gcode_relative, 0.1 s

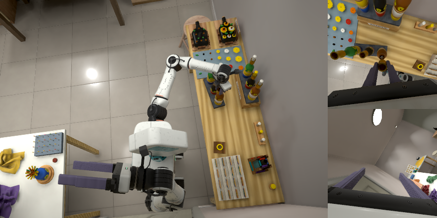R -105 -147 1023, -97 8 24, -20 36 -91, 128. L 429 418 245, 0 0 -100, 47 -88 0, 31. Base. Camera 224 -209 1694, -10 33 -94, 99 0 -10

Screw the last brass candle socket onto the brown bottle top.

T2 G91 G1 X5.9 Y2.9 Z-1.3 A0.0 B0.0 C0.5 S0.3
